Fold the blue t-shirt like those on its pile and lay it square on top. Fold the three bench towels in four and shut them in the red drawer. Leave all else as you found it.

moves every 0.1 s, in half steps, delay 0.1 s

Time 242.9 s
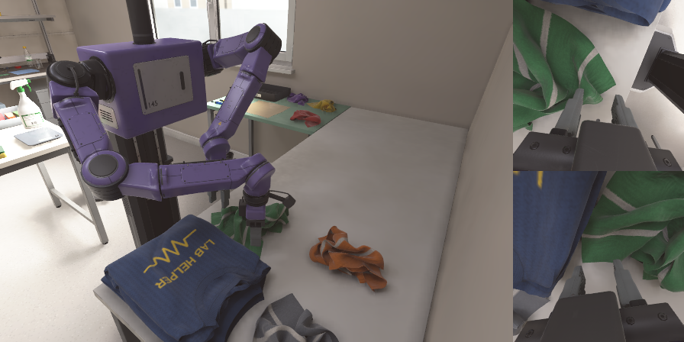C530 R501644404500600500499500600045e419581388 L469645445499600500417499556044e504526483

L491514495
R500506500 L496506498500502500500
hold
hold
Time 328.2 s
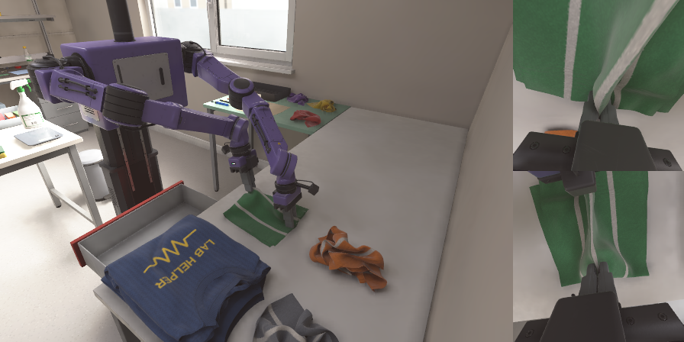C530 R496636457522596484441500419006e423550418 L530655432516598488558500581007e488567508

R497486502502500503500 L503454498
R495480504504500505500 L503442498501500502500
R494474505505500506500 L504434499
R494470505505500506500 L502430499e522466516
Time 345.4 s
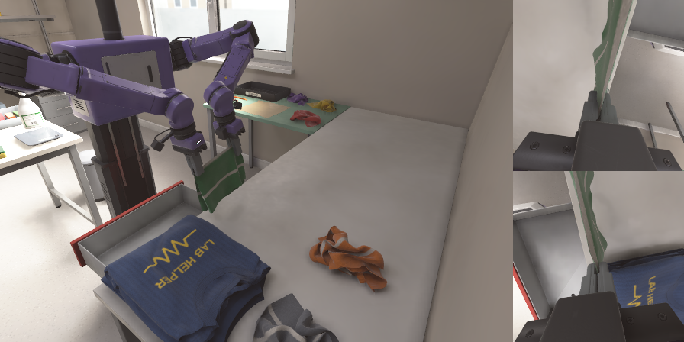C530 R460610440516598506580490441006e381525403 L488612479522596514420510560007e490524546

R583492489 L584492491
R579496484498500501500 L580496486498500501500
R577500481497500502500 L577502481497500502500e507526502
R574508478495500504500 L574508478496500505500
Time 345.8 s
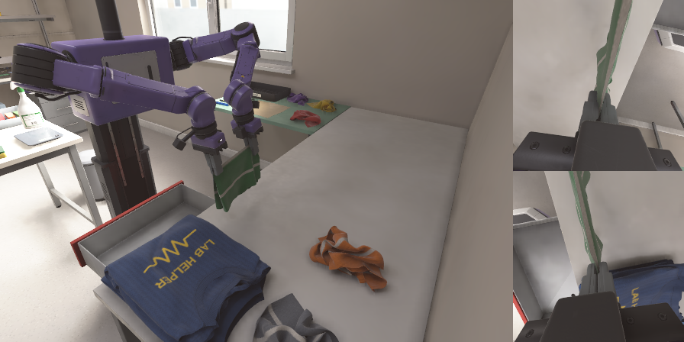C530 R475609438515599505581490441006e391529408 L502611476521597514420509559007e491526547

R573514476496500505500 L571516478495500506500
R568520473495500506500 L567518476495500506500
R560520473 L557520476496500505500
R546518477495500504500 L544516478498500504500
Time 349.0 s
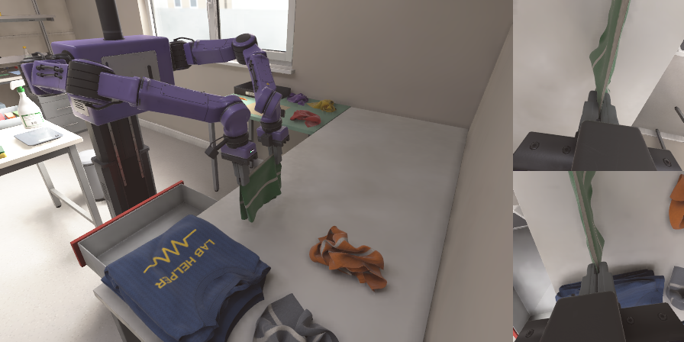C530 R491614432511599502581492442006e405537421 L519616470516598510420507559007e491534542

hold
hold
hold
hold
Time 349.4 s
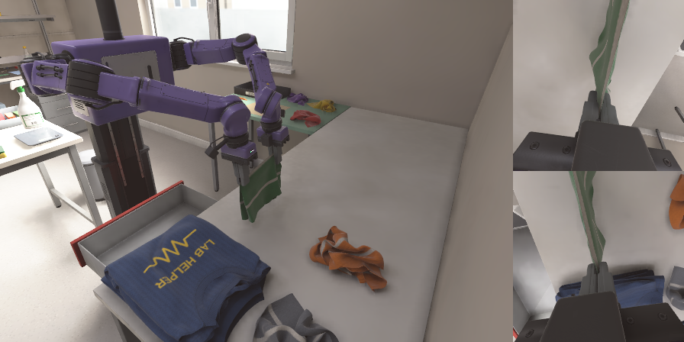C530 R491614432511599502581492442006e405537421 L519616470516598510420507559007e491534542

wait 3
R488500507500500503500e494504492 L489498509
R474500515e487496483 L475498517501498502500e505498519
R455500527501500504500 L456498529502498503500
R443498534502500503500 L441500535
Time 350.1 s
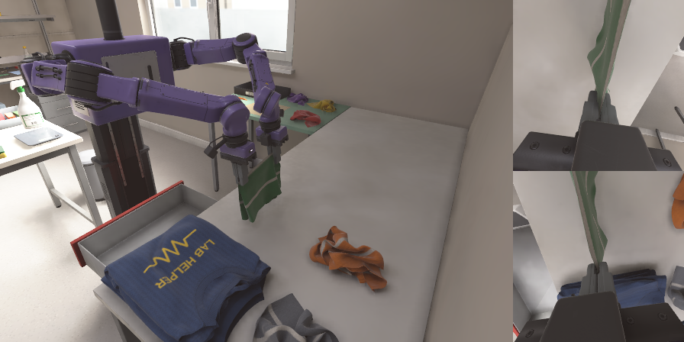C530 R489614434510600502581493442006e403537418 L516616472516598510419507559007e492534544

R429500542504500505500 L430500544504500505500
R422500546502500506500 L421500549505500506500e505482539
R418500548503500508500 L420498550505498506500e504484538
R420502547503500508500 L420500547505498506500e503486536
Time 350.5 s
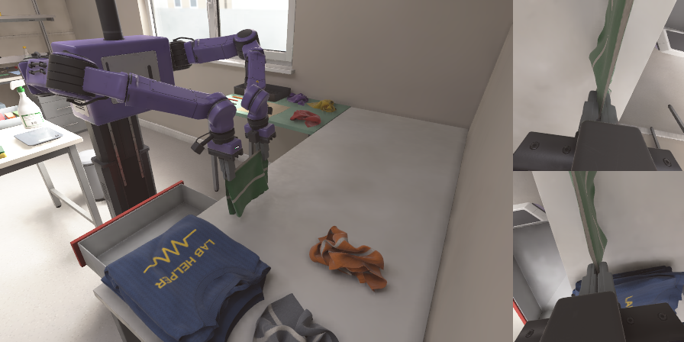C530 R477614441507600503581496442006e397531413 L504616479513598512419504559007e493530551

R423502544503500508500 L424500546505498506500
R426504542503500508500e472484481 L426502542505498506500
R427508539e472486481 L426506542505498506500
R427514539504500505500e477492483 L425514540
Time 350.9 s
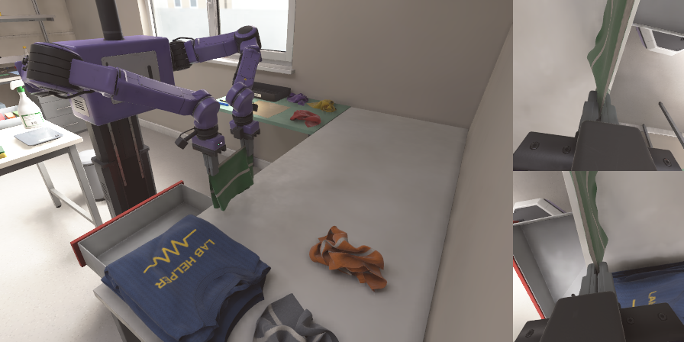C530 R463614449504600505581500442006e392527409 L491616487510598514418500558007e493528556

R428522538504498505500e478496484 L428522538502500506500
R433528534505498506500 L434528536502500506500
R450532526 L448532528505498506500
R465534517502500506500 L466534519
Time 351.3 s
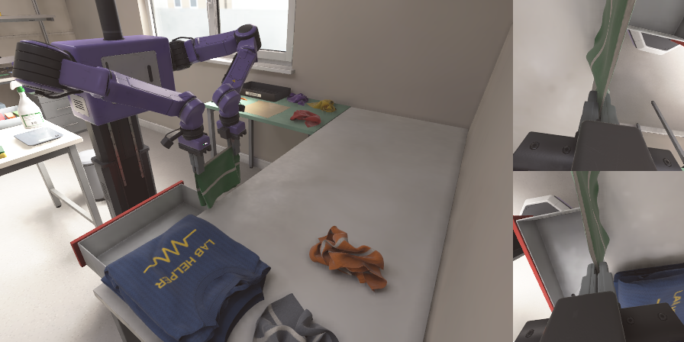C530 R450619456501600508582503442005e389527407 L477621494507598516418496557007e493528557

R484540505 L485540507502500503500
R497546500 L500546500e504528489
R508548494 L508548494e505536491
R514546489 L514546492e504536489
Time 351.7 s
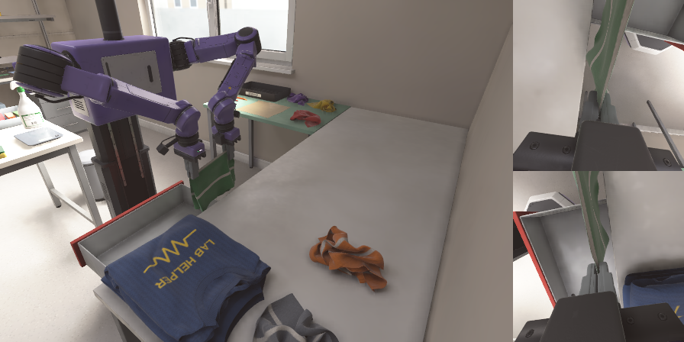C530 R448626456499600508582505442005e391531407 L476628495506598518418495557007e493532555

R519540485 L519540485e502526486
R524534482 L524534482e501522484
R532528475 L530528477
R536524472 L538524473
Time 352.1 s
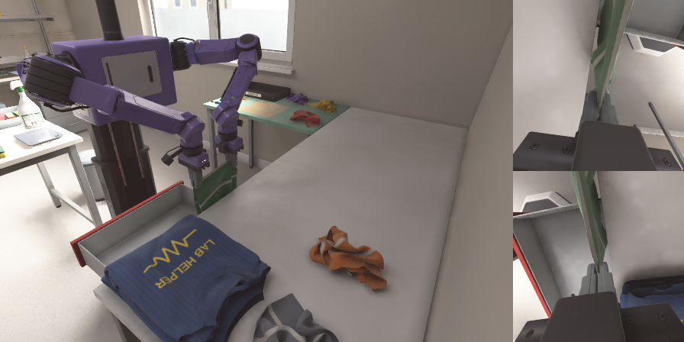C530 R452633454499600508582506442005e393536408 L479635492506598518418494557007e494537551

R543522467e513532507 L544522471
R545520467 L547520469
R546520464 L547520466
R546520464 L547520466
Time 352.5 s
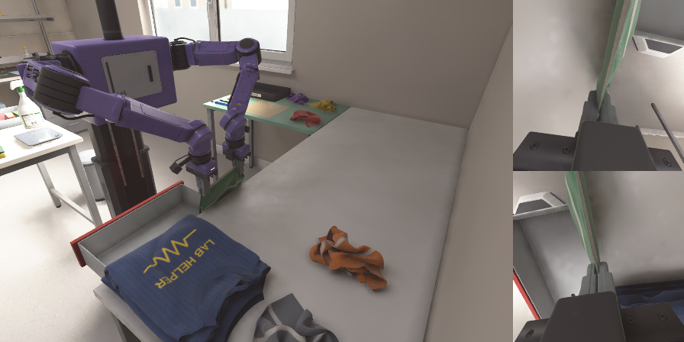C530 R459637449499600508582506442005e396541410 L487639487506598518418494557007e493540547

R544520466499500498500 L545520467499500498500e497526480
R544520468498500497500 L544520468498500497500
R544520468496500495500 L544520468496500495500
R543520467495500494500 L544520468495500494500
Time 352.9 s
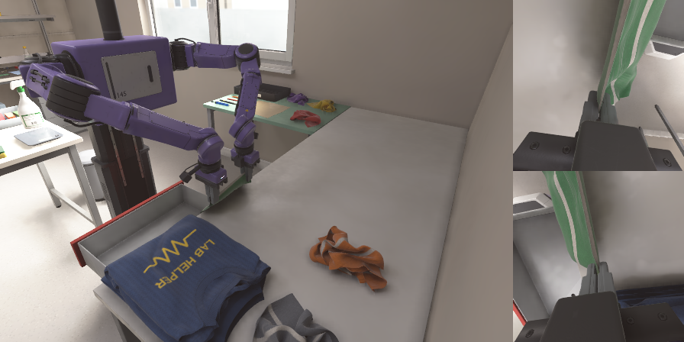C530 R467640443500600508582505442006e399546413 L495643481506598517418495557007e492545543

R543520467495502494500 L544518468495502494500
R543520467495502494500 L544518468495502494500
R544520468495502494500 L545518467495502494500
R543518467495500494500e513532520 L545518470495500494500e490528480
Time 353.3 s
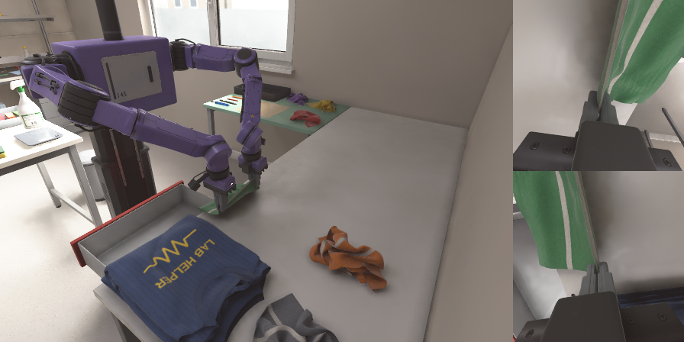C530 R476645437504600505581500442006e402550417 L503647475510598515419500558007e490548538

R541518468494500492500 L545516470495502494500
R541516468494500492500 L542514470494502492500
R541516468493500491500 L542514470493502491500
R543516467493502491500 L542514470491502489500
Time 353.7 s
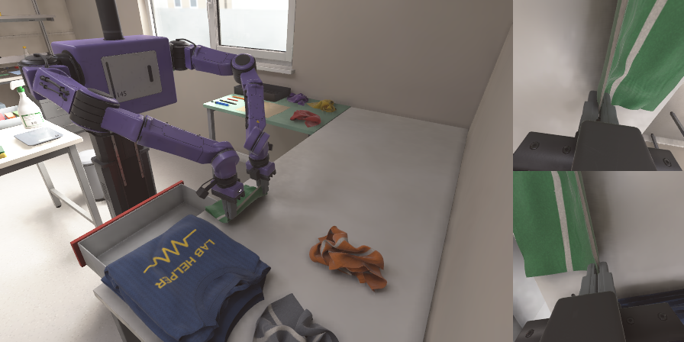C530 R482647432507600503581496442006e404555421 L510649470514598512419504559007e488552534

R542516470491502489500 L544512471491502489500
R542514470491502489500 L542512473493502491500
R536512472491500489500 L539510475493502491500
R533510474493500491500 L533508477493502491500
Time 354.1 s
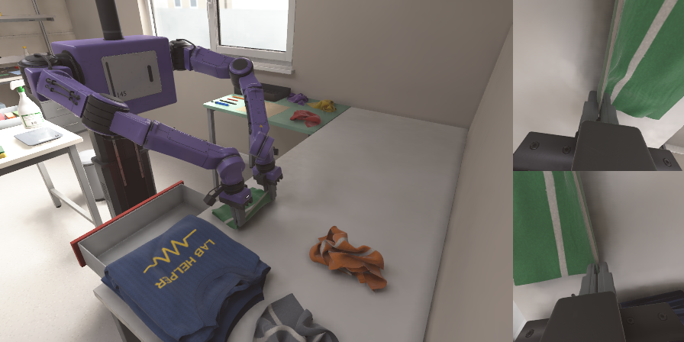C530 R490650427513599499580488442006e407560427 L517652465519598508420511559007e486556530

R524508479 L527504482
R518506484496502495500 L520502487496502495500
R511502491 L512500493498500497500
hold
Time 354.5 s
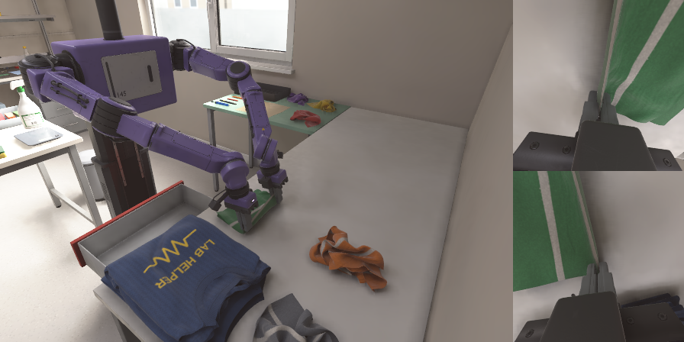C530 R494652424517598496580484442006e409562431 L522653462523597504421516560007e485557528

L503500500
hold
hold
R500500497497500500500 L503500500499500498506
R502502496498500497507 L503500500499500498510
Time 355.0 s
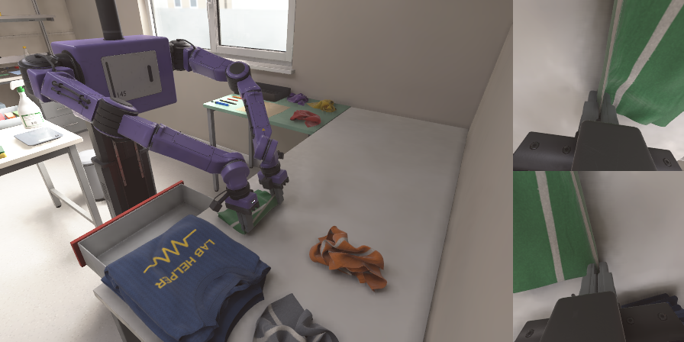C530 R494652424518598496579483442006e409562431 L522653462524597504421517559007e485557528

R504504495498500497500 L504500499498500497505e503504508
R506504498498500497511 L502500496498502497507
R508504497496500495500 L505500496496502495500
R508504497495500494503 L508500494496502495500
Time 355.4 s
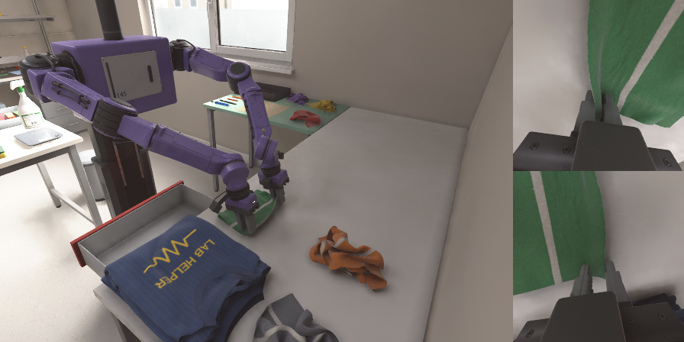C530 R495653423519598494579481442024e409563431 L522653462525597503422519560024e485558529

R508502494494500492500 L513500490495500496503
R508500494494500492500 L516500488492500499500
R509498493493500491500 L521500484491500502500
R511498491494500489500 L525498483490500503500
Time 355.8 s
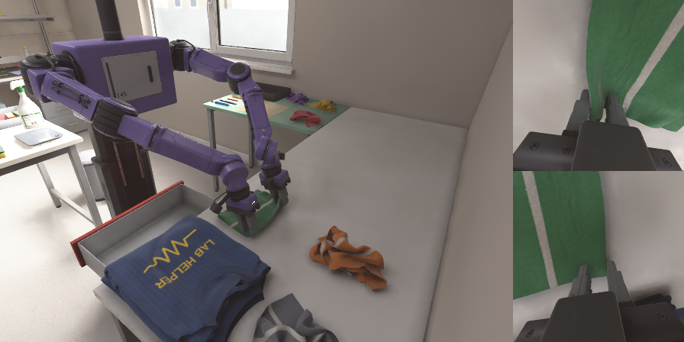C530 R497653422524597491578475443027e408562430 L525653460527596499422522559027e485558529

R513496490494502489500 L528498478488500501500
R514494489494502492503 L531496478486502498500
R511488491495502494500 L528494481485502497500
R509482493495500496504 L522490486486502498504
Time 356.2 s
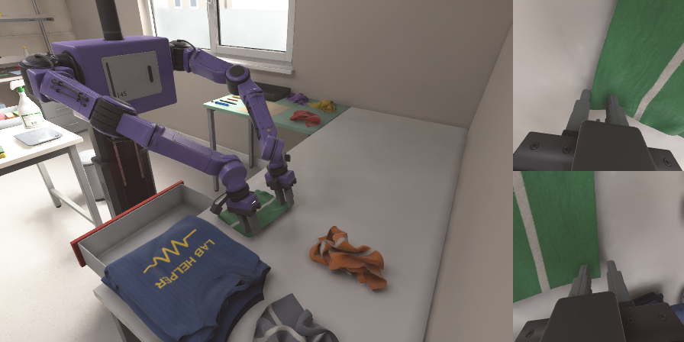C530 R499652420530595486576468443030e409561429 L530653456527596491423527558027e484560528

R503476498498500501500 L512484496488500501500
R496472501501500507500 L501478504494500505504
R490464503501500512500e495482491 L490470513499500508500
R484458505501500512505 L483460518502500509503e520470532
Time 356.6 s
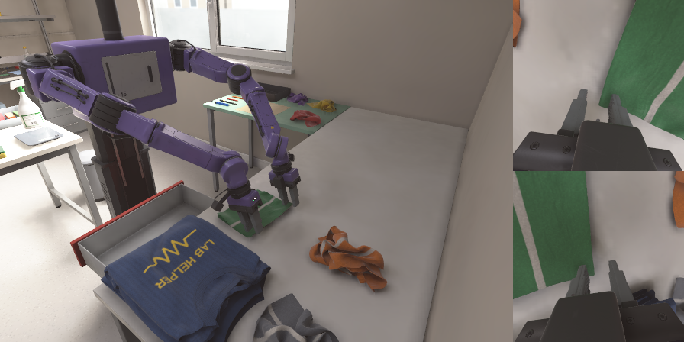C530 R499648420528595486576469443032e409558428 L532650456525596486422528556034e486558531

R478452507501500512500 L476448524502500509500e526464543
R473446508501500512500 L470440530502500509500
R470446510503500510500 L466436534502500509500
R471448512502500509503 L464440535503500508503
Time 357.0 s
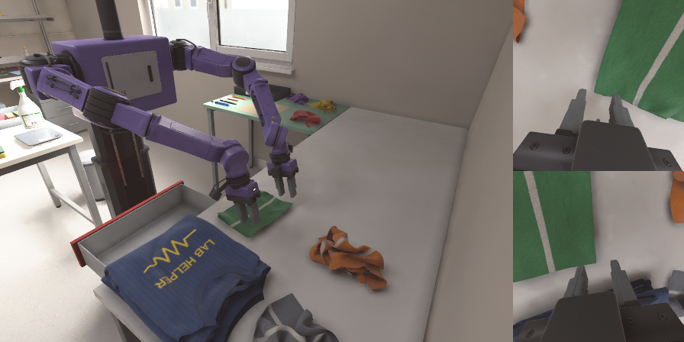C530 R496639421521597486578475443037e407551423 L528641460520597487421524557037e491550540

R476458511502500509500 L469450532502500506500
R481468508 L474462525
R488482504 L484478515
R494492502
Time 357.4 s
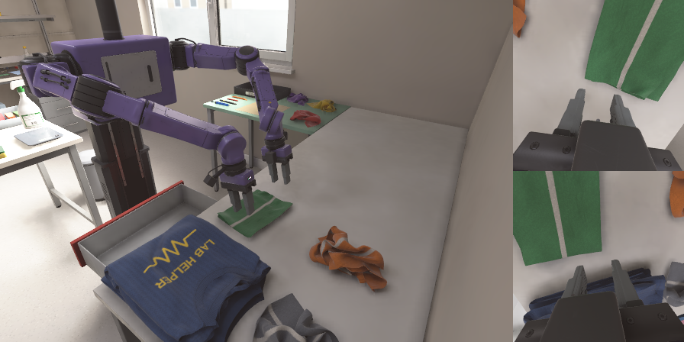C530 R491632423517598487579479443040e405545421 L522632465517598488421521557040e493544546

hold
hold
hold
R496504505501500502500 L494504505501500502500
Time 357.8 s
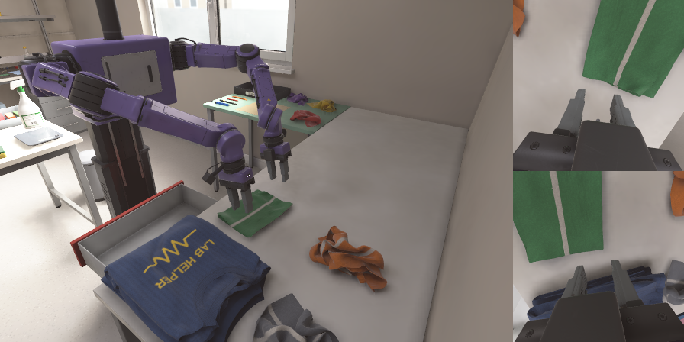C530 R491632423517598487579479443040e405544420 L522631466517598488420521557040e493544546

R491508515501502502500 L487510510501502502500
R483516523502504503500 L477518516502504503500e503510513
R477522533502506503503 L470522520502506503500
R472530539504506505500 L461528525504506505500
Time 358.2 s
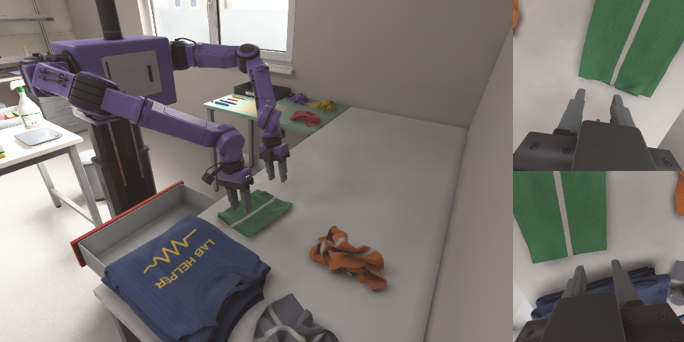C530 R488634426515598488579481441042e405545420 L518634468515598489421519559040e493545548

R468534547504508505500 L458532530504508505503
R465536550504508505500e500510500 L453536531504508505500
R465536550504508505500e501510502 L452538532504508505500
R465536550505508506500 L452536532505508506500
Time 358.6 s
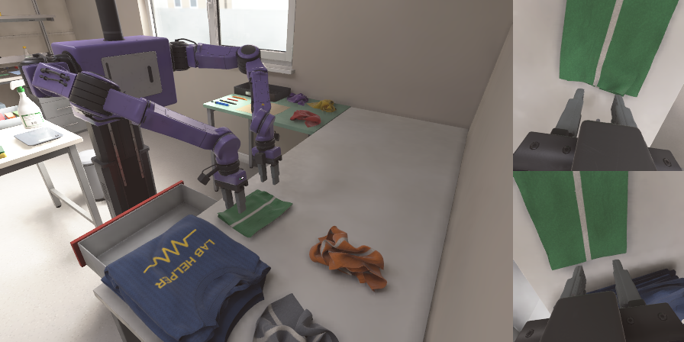C530 R483639433512599489576484438043e405546420 L511639472513599490423516562043e494546551

R467536549505508506500 L453536531505508506500
R467534546505508504500 L458532530504508505500e501514512
R472528539504508502500 L462530527504508505500e501516514
R476522531502506503500 L470522520502506503500
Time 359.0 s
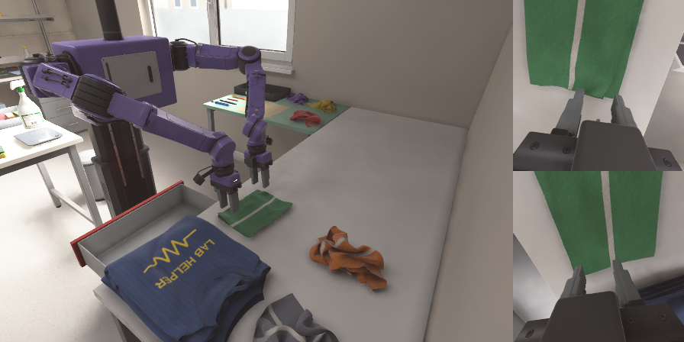C530 R478646442509599491574488433043e406546422 L503646478509599492426512566043e494547554

R483516523 L478516514
L488508507501502502500
R496504505
hold
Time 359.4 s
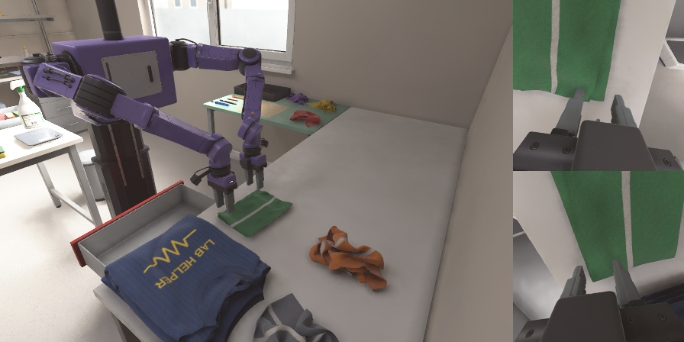C530 R475648446507599492572489432043e407547423 L500648480507599493428510568043e494548555

R500500500
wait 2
R500502500 L500504500
R500508500 L500510497
R500514500 L500516497
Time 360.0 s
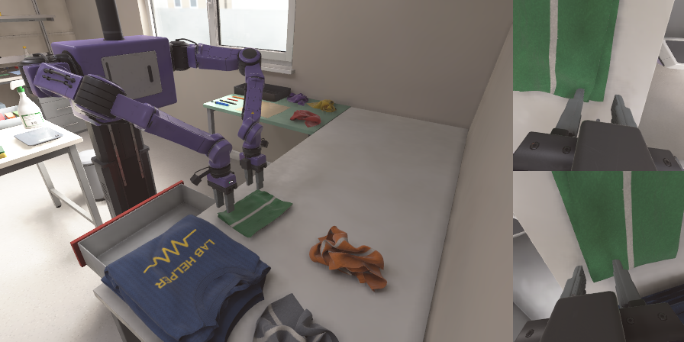C530 R475649446507599492572489432043e407547423 L500649480507599493428510568043e494549554

R500518500503500500500 L502520496
R500522500 L502520496
R500522500 L503520498
R500520500 L502518499499502498500
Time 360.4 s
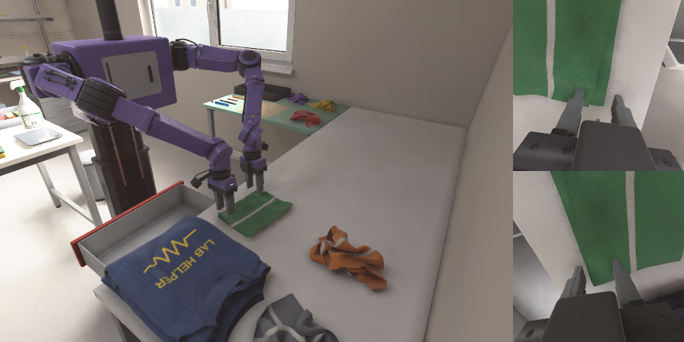C530 R475652446507600493572490432043e407550423 L500652479507600493428510568043e494551553

R499518498 L500516500
R499516498 L500512500
R499512498e497512500 L502508499
R500506500e496508498 L505504496
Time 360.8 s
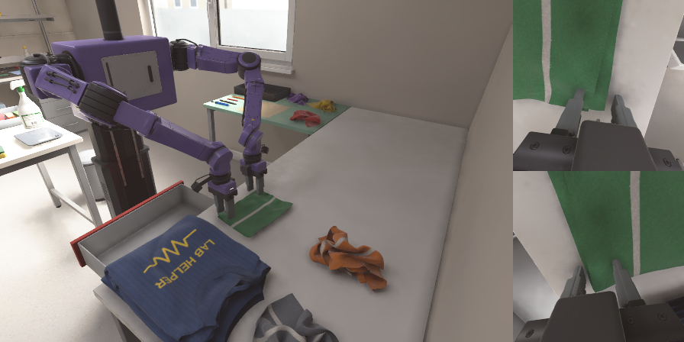C530 R475655445507600493572490432043e407552424 L500655479508599493428511569043e493552552

L507502492
L511500489
L515500486
L518498484
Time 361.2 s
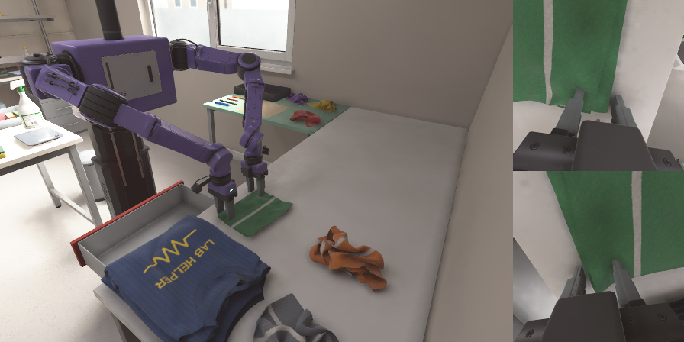C530 R475656445507600493572490432043e407553424 L502655478508599493428511569043e493552550

L518498481e496510485
L515498483e497510492
L510500490
L506502495
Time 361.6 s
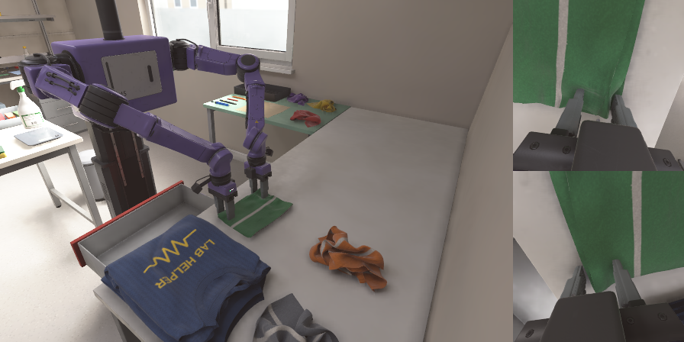C530 R475656445507600493572490432043e407553424 L505655475507599493428510569043e493554548

L503504498
hold
L500504500
hold
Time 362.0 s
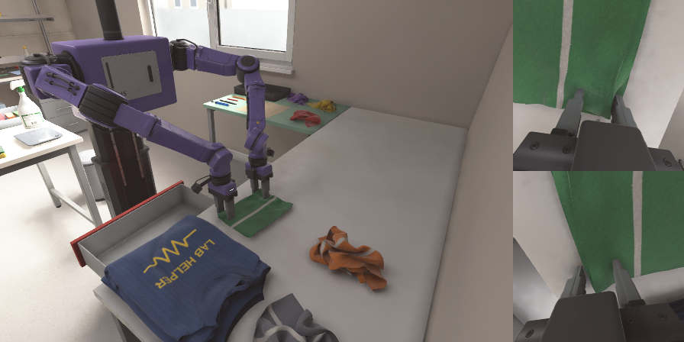C530 R475656445507600493572490432043e407553424 L505655475508599493428511569043e492554548

hold
R502500499500502500495 L502504499500498500493
R505500496500502500489 L504504495500498500490
R506500495 L505504494500500500494
R506502495500500500492 L505504494500500500490
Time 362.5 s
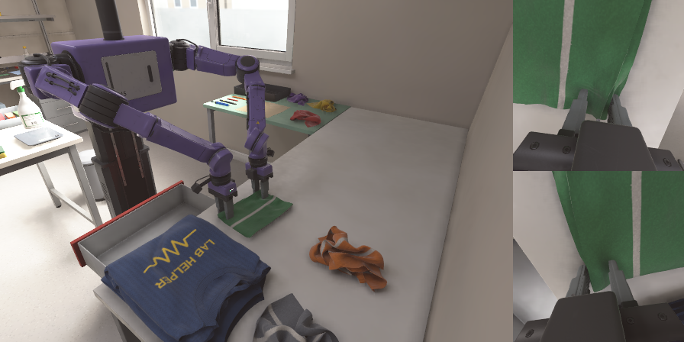C530 R475656445507600493572490431032e407553424 L506656474507599493428510568030e492555547

R505500494 L505504496
R505500494500500500494 L506502495500500500494
R505500494 L506502495
R506502495500500500494 L506502495500500500493
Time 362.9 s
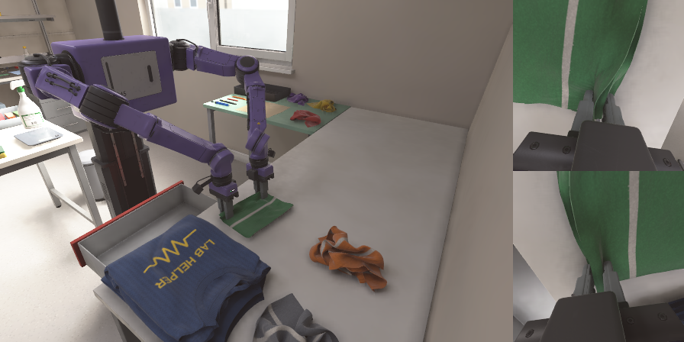C530 R476656444507600493572490431018e407553424 L507656473507599493428510568018e492555546

R506500495 L506502495
R506500495500500500493 L506504495500500500493
R506500495 L506504495
R506502495 L505504496
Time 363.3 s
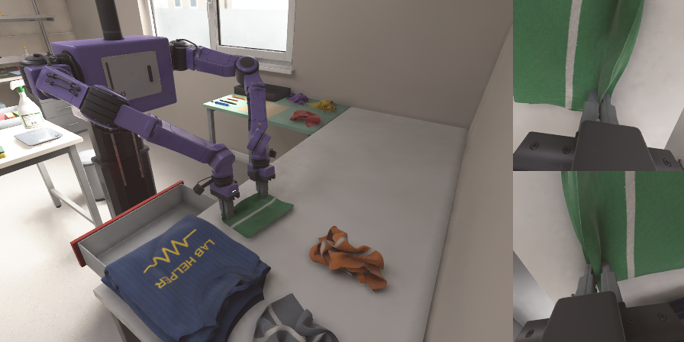C530 R477656443507600493572490431013e407554425 L508656472507599493428510568007e492555545

L503504498
hold
hold
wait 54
L500502500500500500497
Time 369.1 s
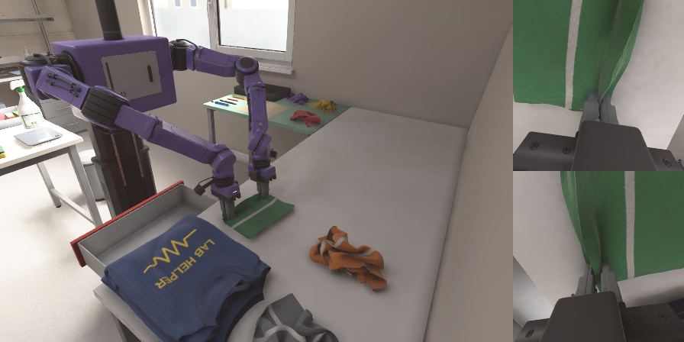C530 R478656443507599493572490431013e407554425 L508656472507599493428510568007e492555545

L498502501500500500505
L497502502
L495502506500500500512
L493500508
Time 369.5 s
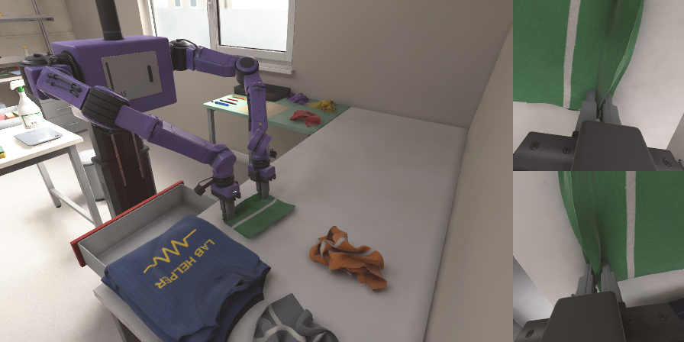C530 R478656443507600493572490431013e407554425 L508656472508599493428510568022e492555545

L492500509500500500511
L491498507
L492498506500500500509
L493496508
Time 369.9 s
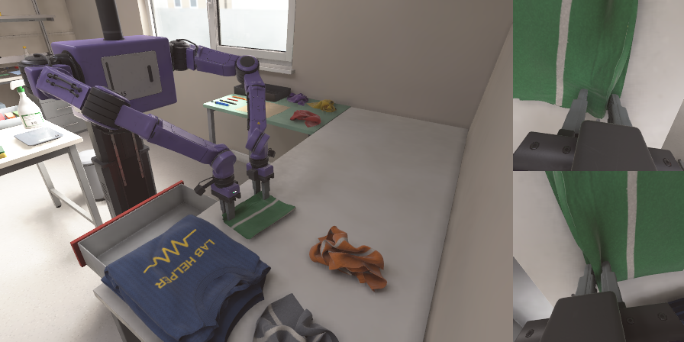C530 R478656443507600493572490431013e407554425 L506655474508599493428510568042e492554547

L493496508500500500508
L493494508
L492492506500500500507
L492490506
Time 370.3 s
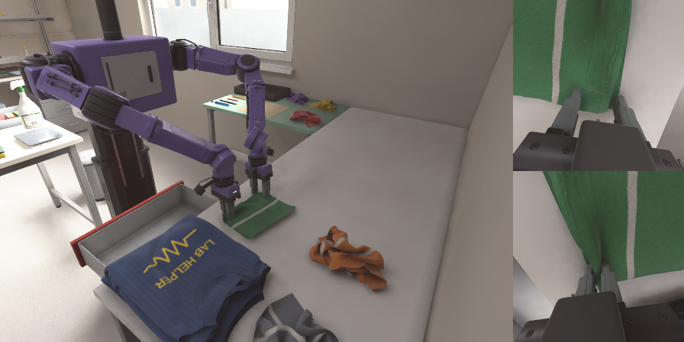C530 R478656443507600493572490431013e407554425 L505654475508599493428511568057e493553548

L492490506500500500506
L494488505
L494488505
L497490502
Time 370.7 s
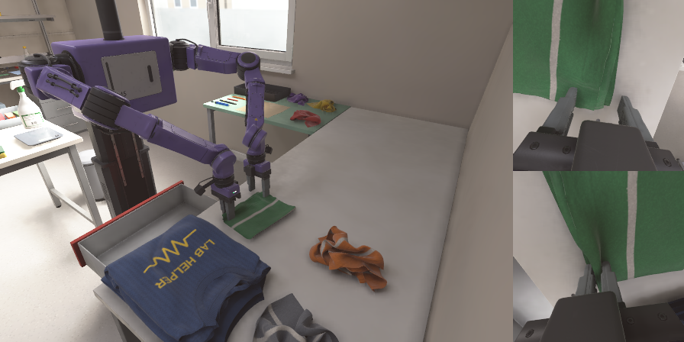C530 R478656443507600493572490431013e407554425 L504652476508599493428511568063e493551550

L497494502
hold
L498498501500500500503
L500500500
